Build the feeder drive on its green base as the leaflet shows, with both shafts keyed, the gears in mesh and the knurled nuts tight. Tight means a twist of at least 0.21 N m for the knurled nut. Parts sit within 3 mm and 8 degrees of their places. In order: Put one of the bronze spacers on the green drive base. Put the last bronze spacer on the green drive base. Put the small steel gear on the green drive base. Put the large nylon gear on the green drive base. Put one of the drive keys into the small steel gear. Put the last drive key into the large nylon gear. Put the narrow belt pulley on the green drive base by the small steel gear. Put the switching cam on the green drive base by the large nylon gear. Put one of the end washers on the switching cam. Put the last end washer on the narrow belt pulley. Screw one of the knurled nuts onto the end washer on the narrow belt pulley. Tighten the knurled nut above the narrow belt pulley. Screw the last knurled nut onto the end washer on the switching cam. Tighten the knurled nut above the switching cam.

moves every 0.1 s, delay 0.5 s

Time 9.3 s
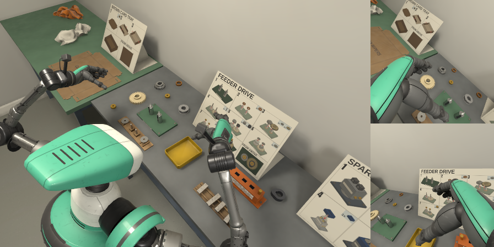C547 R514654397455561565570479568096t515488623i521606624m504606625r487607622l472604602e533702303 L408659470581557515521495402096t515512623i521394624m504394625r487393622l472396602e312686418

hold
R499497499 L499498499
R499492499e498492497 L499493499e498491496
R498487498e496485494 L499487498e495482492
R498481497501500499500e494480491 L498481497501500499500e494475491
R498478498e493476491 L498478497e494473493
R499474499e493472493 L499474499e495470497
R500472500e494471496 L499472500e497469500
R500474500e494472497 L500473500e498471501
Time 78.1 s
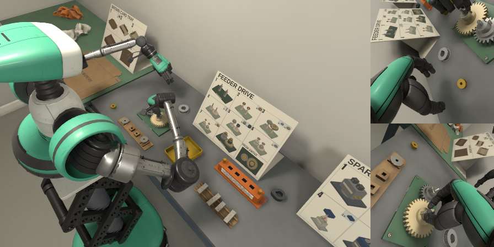C547 R462707465506599512441494580006t515531625i516559626m507545563r490542557l478541552e492674361 L470699518523595521433500574065t515493624i524413625m506413626r490460566l479461560e366661508

R554494486512521498500m500500502 L520523478495487505500
R548495488511519499500m500500502r500500501l500500501 L511522488497492503500
R540496491510515499500m500500502 L504518496
R529497493508511499500m500500502 L500510500
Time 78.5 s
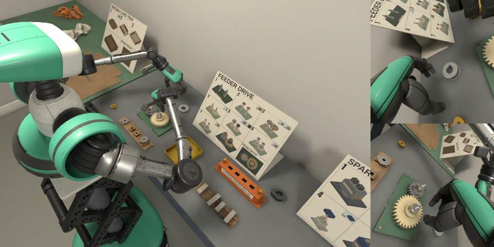C547 R470697463511598518451490586010t515529625i515564625m507544570r490541563l479539557e494670355 L484706501508599508412503548065t515493624i524413625m506413626r490460566l479461560e378665504

R520498495505507499500
R510499498502504500500 L500500500
hold
hold
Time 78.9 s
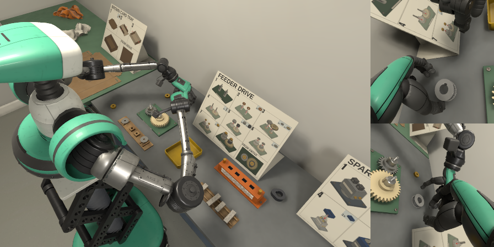C547 R493694457520593530477475594010t515529625i515565625m506543572r490541565l478539559e494668339 L493715490499600500404499529065t515493624i524413625m506413626r490460566l479461560e387668498

hold
Rt500499500i500502501m500500501
Rt499491501i500512502m499501509
Rt499476502i502524502m498515535
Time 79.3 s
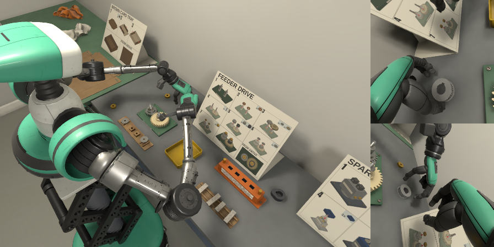C547 R503693455524591534488468594010t515529625i515565625m506543574r490541566l478539560e492667333 L493718490500600500404500528065t515493624i524413625m506413626r490460566l479461560e387669498

Rt500466499i506533499m497544547
Rt501470497i505525498m499557536
Ri506515497m502541514
Rt500492498m503522501
Rm502509499
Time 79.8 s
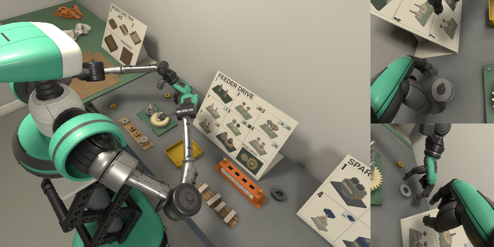C547 R503693455524591534488468594020t515523626i515573627m506543581r490541566l478539560e492667333 L493718490500600500404500528065t515493624i524413625m506413626r490460566l479461560e387669498

hold
Rt500505501i500494501m500493500 L499502500
Rt500511501i500488501m500488500 L498507500
Rt500512501i500488500m500488500 L498511500500499500500
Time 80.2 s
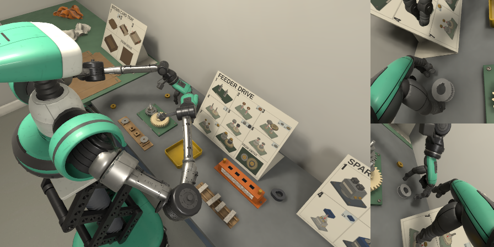C547 R502693456524591534488468594096t515490624i522604625m505599626r490541566l478539560e492667333 L493718490500600500404500528065t515493624i524413625m506413626r490460566l479461560e387669498

Rt500512500i500490500m500489500 L498513500
Rt500504500i500499500m500497500l501500500 L499513500
Rt500501500i500499500m500499500 L500512500
Rt500502500m500499500 L500509499
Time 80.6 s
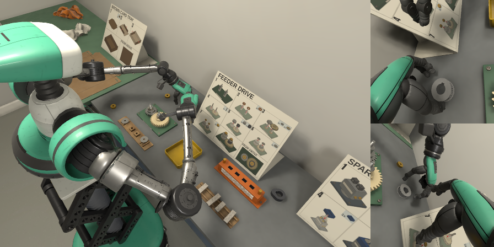C547 R503693456524591534488468594094t515491624i523600626m506601625r490541566l478539560e492667333 L493719490500600500404500528065t515493624i524413625m506413626r490460566l479461560e387669498

Rt500507500i500497500m500496500r500500499l500500499
Rt500502500i500499500m500498500r500500501l500499500
Rt500502500i500498500m500498500r500500501l500499500
Rt500499500m500501500l500500501
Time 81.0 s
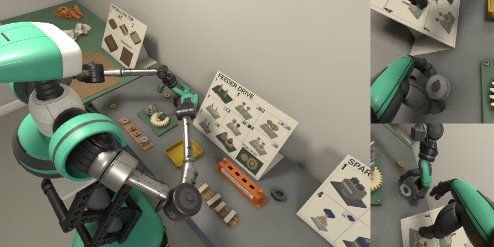C547 R502693456524591534488468594072t515503624i523591626m506590625r490541566l479539560e492667333 L493724491500600500404500528065t515493624i524413625m506413626r490460566l479461560e387671497

Rm500501500
R501500499m500501500 Lt500496500i500502500m500503500
R505500494501503501500 L500500500t500494500i500505500m500505500
R511501488501508504500m500499500 L500501500m500505500
R520503480501514507500 Lt500495500i500505500m500505500
R529504472501519509500 Lt500496500i500505500m500506500
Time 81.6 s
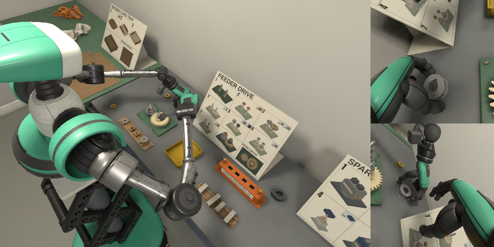C547 R502693456524591534488468594066t515507624i523587625m506587625r490541566l479539560e492667333 L493726490500600500404500528065t515493624i524413625m506413626r490460566l479461560e387672496

R537505464501524511500 Lt500496500i500505500m500506500
R541506459501528512500 Lt500496500i500505500m500506500
R543506457501530512500 Lt500496500i500505500m500506500
R544506456501530512500e494481478 Lt500501500i500502500m500500499
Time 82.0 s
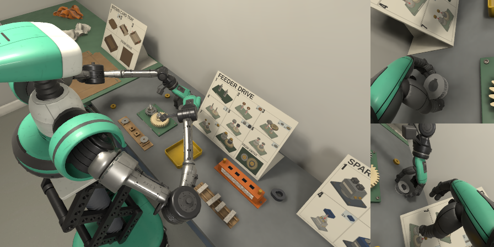C547 R506693452523591533497467594066t515507624i523587625m506588625r490541566l479539560e492667331 L493726490500600500404500528055t515488624i524418625m506418626r490460566l479461560e387672496

R544506456500531511500e496482483 Lt501487498i499505499m500506498r500500499l500499499
R544507456499531510500 Lt502473494i498511498m500512496r500500497l501500497
R544507457499531510500 Lt503463489i498517496m500518494l501500497
R545506457499532510500 Lt502465490r500500497l501499497
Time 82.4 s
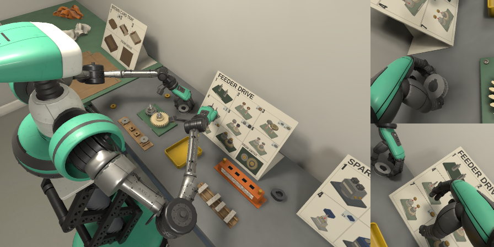C547 R521696436519594527536467587066t515507624i523587625m506587625r490541566l479539560e488662320 L493726490500600500404500528045t515485625i524423626m506424626r490460566l479461560e387672496

R544506456498532509500 Lt502465489i498519495m500519493r500500497l501500497
R544506456497531508500 Lr500500497l500500498
R544506457497532507500 L500498500i498519496m499519494r500500497l500500498
R544506457497532507500 L500496500
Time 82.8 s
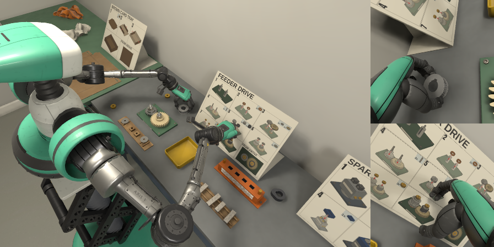C547 R540698417514597521575476561066t515507624i523587625m506587625r490541566l479539560e486655312 L493726490500600500404500528042t516482624i524425625m506425625r490460564l479461558e387672496

R544506457496532507500 L500489500t503465489r500499497l500499498
R544506457495532506500e511513526 L499481499500501500500
R544507458495532505500e514510532 L492473498500507500500e494489510
R542508459495531504500 L483469497500515500500r499499499l500499499
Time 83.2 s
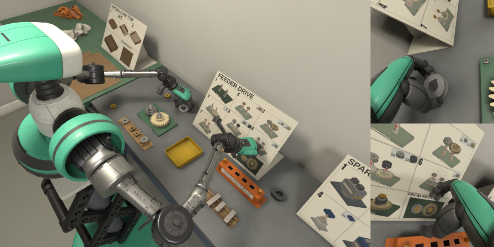C547 R558701398509599514597488520066t515507624i523587625m506587625r490541566l479539560e486655312 L493726490500600500404500528041t515482624i524425625m506426625r490460560l479461555e387672496

R533517468495525503500 L471474495500525500500
R524526478496518502500 L461482493500534500500
R513527488497510501500 L456486492500538500500r500499499l500499499
R504522496 L455487491500540501500
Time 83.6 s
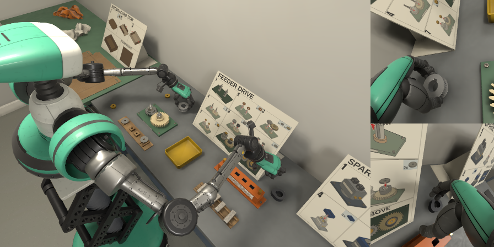C547 R577704378504600506596498474066t515506624i523587625m506587625r490541566l479539560e489660320 L492721490500600500404500529041t515482624i524425625m505426625r490459557l479460552e387671497

R500513501 L455487491500540501500
L457487491500539501500
L460488493500536501500
R500500500 L465489494499531501500
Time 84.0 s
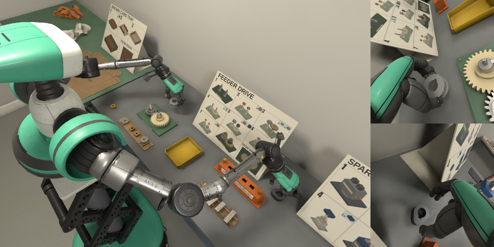C547 R590712365500600501582501443066t515506624i523587625m506587625r490541566l479539560e495663334 L479711488501600501423500564041t515482624i524425625m505426625r490459557l478459552e380667502

L474492495499523501500e497493503
L482495496500516502500
L491497498500509501500
L497499499500503501500
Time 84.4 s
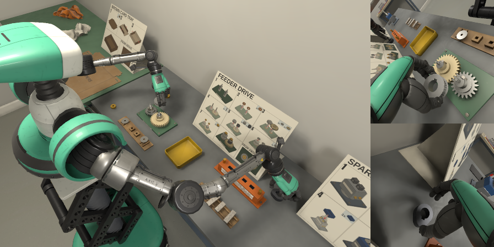C547 R590717365500600500582500442066t515506624i523587625m506587625r490541566l479539560e495665337 L461705484501600501469499595041t515482624i524425625m505426625r490458556l478458551e375665504

hold
L500500500
hold
hold
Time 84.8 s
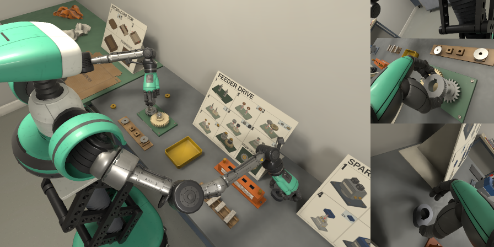C547 R590717365500600500582500442066t515506624i523587625m506587625r490541566l479539560e495665337 L451702482501600500500500600041t515482624i524425625m505426625r490458556l478458551e373663506

hold
R500499500
hold
hold
hold
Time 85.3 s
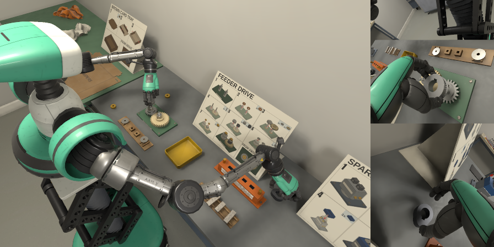C547 R590717365500600500582500442066t515506624i523587625m506587625r490541566l479539560e495665337 L451702482500600500501500600041t515482624i524425625m505426625r490458556l478458551e373663506

L500506499499500500500
L500513498498500501500
L500516498
L500514500
L500510500
L500507500
L500505500
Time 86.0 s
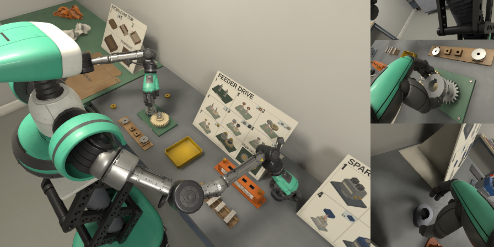C547 R590717365500600500582500442066t515506624i523587625m506587625r490541566l479539560e495665337 L451704482500600499501501600041t515482624i524425625m505426625r490458556l478458551e373663506

L500504501
hold
L500500500
hold
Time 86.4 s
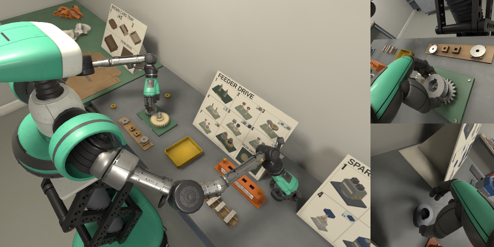C547 R590717365500600500582500442066t515506624i523587625m506587625r490541566l479539560e495665337 L451710482499600498501502600041t515482624i524425625m505426625r490458556l478458551e373665504

hold
R499507499 L500503500
R498515499500499500500 L500507500
R499519499 L500508500
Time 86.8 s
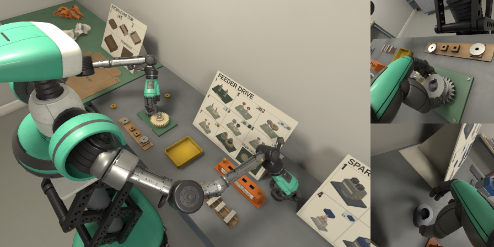C547 R590717365500600500582500442066t515506624i523587625m506587625r490541566l479539560e495665337 L451711482499600498501502600041t515482624i524425625m505426625r490458556l478458551e373666504

R500516500 L500506500
R500509500 L500504500
hold
R499500500
hold
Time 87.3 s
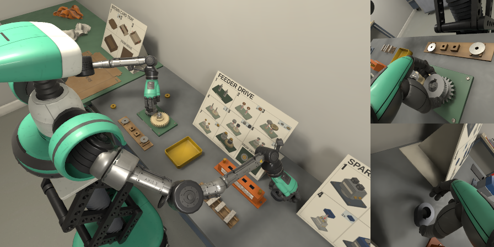C547 R590720365500600500582500443066t515506624i523587625m506587625r490541566l479539560e494666337 L451713482499600498500502600041t515482624i524425625m505426625r490458556l478458551e373666504

Rt500503500i500498500m500497500 Lt503473493i498515497m501514496r500499500
R499499501t500505500i500495500m500495500 L500499500t501490499i499505499m500505499
R498499502t500505500m500495500 Lt500501500i500499500m499500500r500501500
R497500502t500499500i500495500m500495500 Li500499500m499499500r500501500
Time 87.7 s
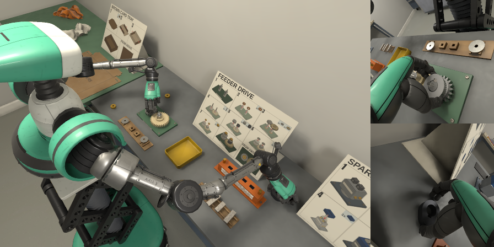C547 R590724364500600500582500443066t515506624i523587625m506587625r490541566l479539560e494667339 L451714482499600498501502600041t515482624i524425626m505426625r490458556l478458551e373667504

R497500502t500498500i500495500m500495500 Lt500501500i500498500m500498500
Ri500495500m500495500 Lt500501500i500498500m500498500
Ri500495500m500495500 Lt500505500i500495500m500495500r500500501l500501501
R500499500i500495500m500501500 Lt500509500i500491500m501490500r500502503
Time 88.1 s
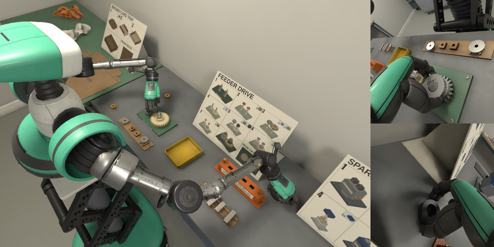C547 R590724365500600500582500443062t515508624i523585625m506584625r490541566l479539560e494667338 L451714482499600498501502600042t515483624i524425626m506426626r490457556l478458551e373667504

Ri500495500m500502500 L500498500t500509500i500491500m501490500r500501506l501502505
Rt500504500i500498500m500498500l500500499 L499492500r500501504l501501503
Rt501516499i500494499m500491498r500500498l500500498 L499484500r500500503l501501505
Rt502529496i499488497m500485496r500500497l501500497 L501472502500499500500r500500502l500501504
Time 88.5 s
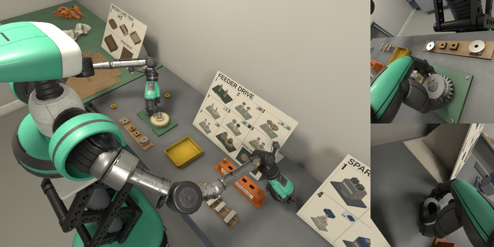C547 R589724365500600500582500443056t515508624i523579626m506578625r490541566l479539560e493668338 L451714482499600499501501600047t515485624i524422626m505423626r490458556l478458551e373667504

Rt503536492i498483495m499484494r500500497 L504466506500495500500r500500502l500501504
R500498500m499484495r500500497l501501497 L511477520500485500500r500500502l500500502
R500496500t502537491i498480495m499482494r500500497 L519494535500475500500r500500502e498492504
R500488500r500500497l500500498 L523507545500468500500r500500502
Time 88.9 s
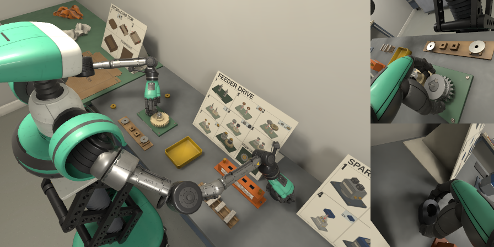C547 R589724365500600500582500443053t515508624i523575626m506578625r490541566l478539560e493667338 L451713482499600498501502600067t515494625i524412626m506412626r490460561l478460555e373667504

R500478501r500500497l500500498 L525513548501466500500
R498466501 L525515547501467499500
R495458504500498500500r500501497l500501498 L524515544501468499500
R483464518500494500500 L519518537501473499500
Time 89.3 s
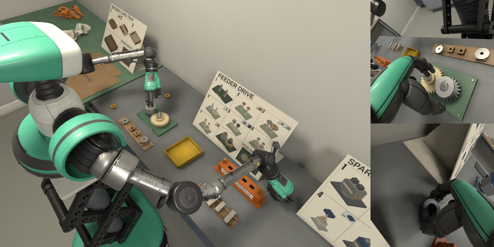C547 R589724365500600500582500443047t516512624i523574625m506574624r490541563l479539556e493667338 L454702486499600499490501600068t515495624i524412626m506412626r490460564l478461559e374663505

R470476533500489500500e497496485 L515522527501481499500
R461489543500486500500m501483495r499501498l500501499e495500487 L508523515501489499500
R458495545500485501500e496503493 L503519506t500499500
R457497546501485501500 L501511501
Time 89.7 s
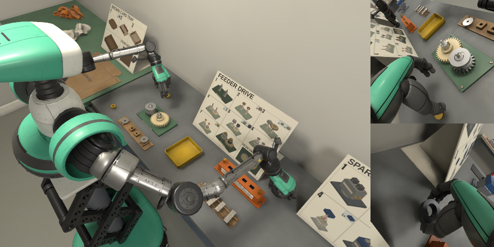C547 R589716366500600500582500443047t515512625i524573625m505573624r490540559l479540554e494665336 L464706505499600499446501584068t515495624i524412626m506412626r490460566l478461559e375662506

R457498547501485501500 L500505500501500500500
R457497547500485501500
R456498546500485501500
R455497545501485500500
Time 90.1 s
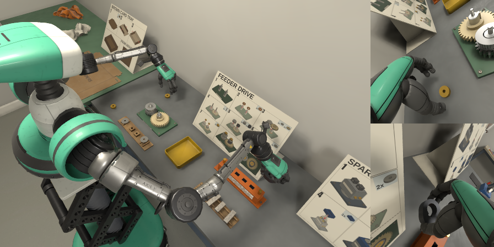C547 R578705378501600500589499455047t515512625i524573625m506573625r490542557l478541552e493664330 L470715517500600499424500565068t515495624i524412626m506412626r490460566l478461559e377664504

R454497543500485500500e500507512
R454497542500485501500e501507515
R453497541500485501500e500509517
R451497539501485501500e499510518
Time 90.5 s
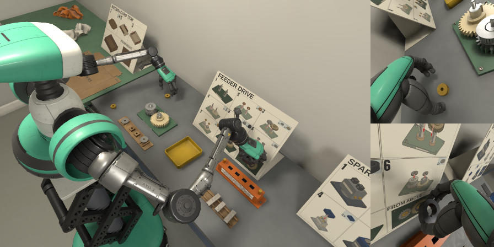C547 R560704398501600500597499476047t515512625i524573625m507573625r490542556l478541551e492667331 L470718517500600500423500564068t515495624i524412626m506412626r490460566l478461559e378665504

R449496537501486500500
R448497535500486500500t504537490m499482494r500501500l500500499
R448497533500486500500
R447497532500486501500
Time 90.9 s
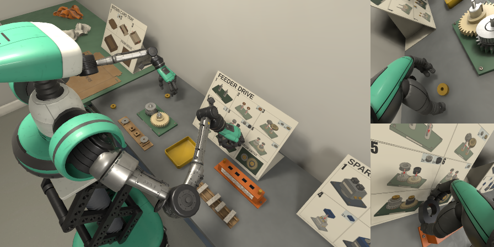C547 R541703416501600500600499498047t515512625i524573625m507573625r490542556l478541551e491670336 L470718517500600500423500564068t515495624i524412626m506412626r490460566l478461559e378665504

R446497531500486501500e495508527
R446497530500486500500e495507529
R446497530501487500500e493507531
R445497530500487501500e491508533
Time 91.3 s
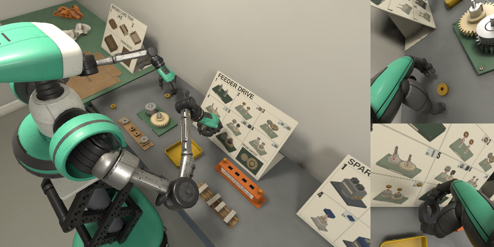C547 R520703433501600500598499519047t515512625i524573625m507573625r490542556l478542551e490675345 L470718517500600500423500564068t515495624i524412626m506412626r490460566l478461559e378665504

R446496530500486501500e489506535
R449497528500487500500e488504533
R455498525500489500500e488503530
R466497519501492500500e490501522
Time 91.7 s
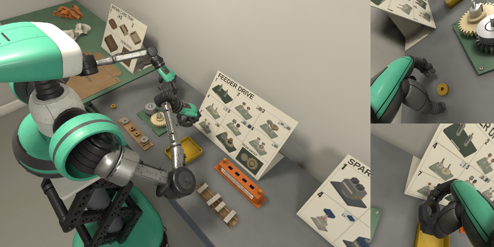C547 R497702446501600500592499539047t515512624i524574625m506573625r490543556l478541551e488679356 L470718517500600500423500564068t515495624i524412626m506412626r490460566l478461559e378665504

R477499512501494501500
R489499505 L500499499
R497499501500499500500
hold
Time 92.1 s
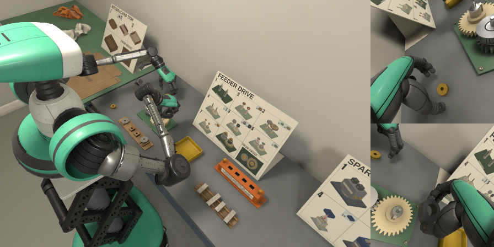C547 R474701459501600500583500556047t515512624i524574625m506573625r490543556l478541551e484682371 L470718517500600500423500564068t515495624i524412626m506412626r490460566l478461559e378665504

hold
R500506501498501501500
R501513502497501501500
R500516501
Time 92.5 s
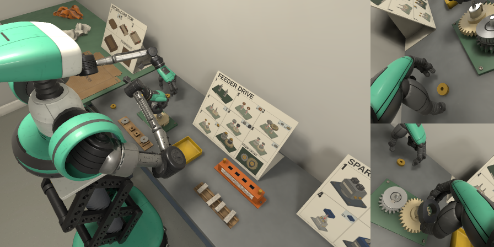C547 R464701465500600500577500563047t515512624i524574625m506573625r490543556l478541551e481682378 L470718517500600500423500564068t515495624i524412626m506412626r490460566l478461559e378665504

R500514500
R500510499
R500507500
R500505500
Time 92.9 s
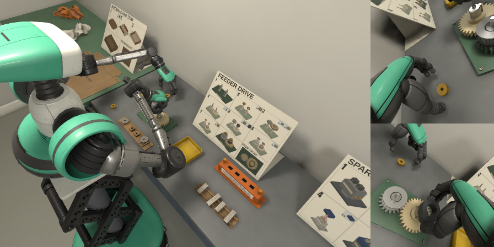C547 R464702466500600499578500563047t515512624i524574625m506573625r490543556l478541551e480682378 L470718517500600500423500564068t515495624i524412626m506412626r490460566l478461559e378665504

R500504500
R500503500
hold
hold
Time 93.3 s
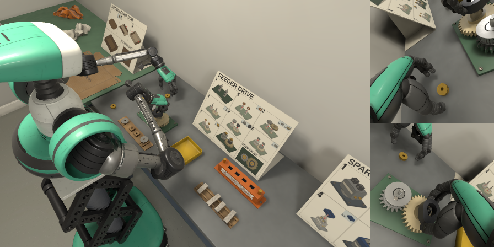C547 R464708466500600497578502563047t515512624i524574625m506573625r490543556l478541551e479684377 L470718517500600500423500564068t515495624i524412626m506412626r490460566l478461559e378665504

R500500500
R500498500
R500496500
R500494500
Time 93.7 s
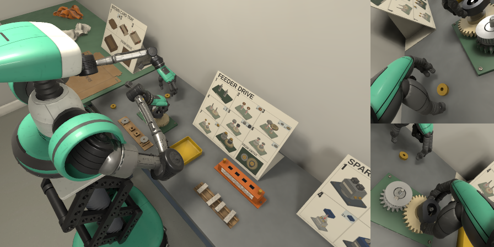C547 R464709466500600498578502563047t515512624i524573625m506573625r490543556l478541551e479684377 L470718517500600500423500564068t515495624i524412626m506412626r490460566l478461559e378665504

R500494499
hold
hold
hold
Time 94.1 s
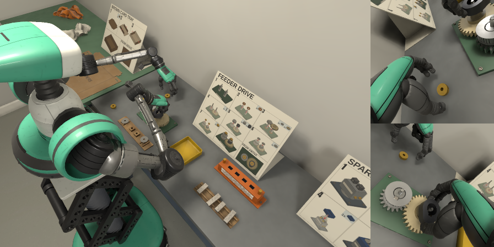C547 R464709466500600497578502563047t515512624i524573625m506573625r490543556l478541551e479684377 L470718517500600500423500564068t515495624i524412626m506412626r490460566l478461559e378665504

R500500500500497499500
R499502500500495499500
R499504500
R500505499
R501504499500503500500
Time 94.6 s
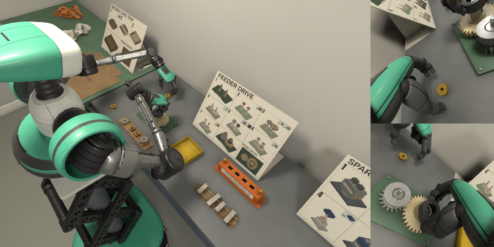C547 R464708466500600498578502563047t515512624i524573625m506573625r490543556l478541551e479684377 L470718517500600500423500564068t515495624i524412626m506412626r490460566l478461559e378665504

R500504500500505500500
hold
R499500500500501500500
hold
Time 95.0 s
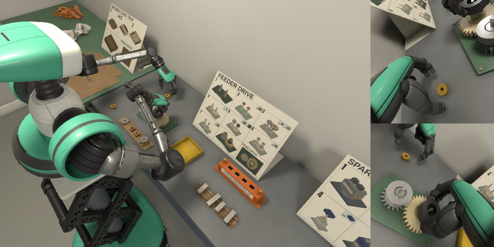C547 R464709466501600498575501566047t515512624i524573625m506573625r490543556l478541551e480684376 L470718517500600500423500564068t515495624i524412626m506412626r490460566l478461559e378665504

hold
R500503500
R500506500
R500507500
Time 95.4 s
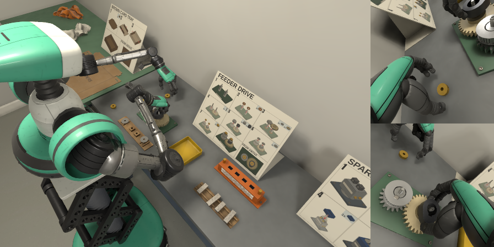C547 R464711466501600497578501563047t515512624i524574625m506573625r490543556l478541551e479685377 L470718517500600500423500564068t515495624i524412626m506412626r490460566l478461559e378665504

R500506500
hold
hold
hold
Rt503528495i498485497m500486496
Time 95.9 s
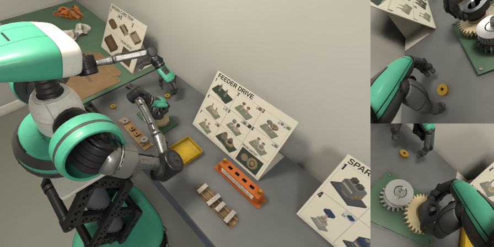C547 R464712466501600497578501563047t515512624i524574625m506573625r490543556l478541551e478685376 L470718517500600500423500564068t515495624i524412626m506412626r490460566l478461559e378665504

Rt501510499i499495499m500495499
Rt500499500i500501500m500501500
R499499500t500499500i500501500m500501500
Rt500499500i500502500m500502500
R499498500t500499500i500502500m500502500
R500492500t500496500i500506500m500506500r500499501l500499501e504496503
R500483499t500494500i500510500m500512500r500498504l501497503e506494505
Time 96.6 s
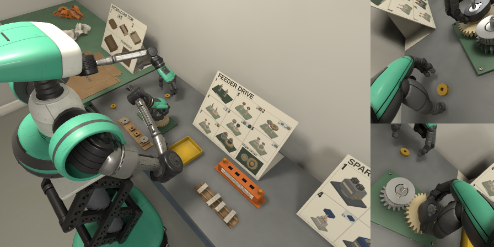C547 R465714466501600498578501563048t516511624i524574625m507574625r490543556l478541551e478686376 L470718517500600500423500564068t515495624i524412626m506412626r490460566l478461559e378665504

R500471497500498500500t500498500m500509500r500499503l500499504e506492506
R498464495500494500500i499505500r500499507l501499503e508490504
R493475487500482501500t500502500l501500505
R489492478499471501500
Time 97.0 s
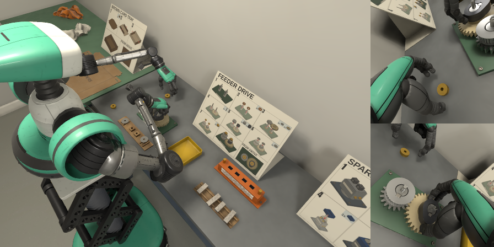C547 R464713466501600498578501563053t516509624i524577625m506576625r490543556l478541551e478685376 L470718517500600500423500564068t515495624i524412626m506412626r490460566l478461559e378665504

R487502473500465501500r500500502l500500503
R487506473500463501500l500500502
R487509473500463501500r500500501
R486509474501463501500
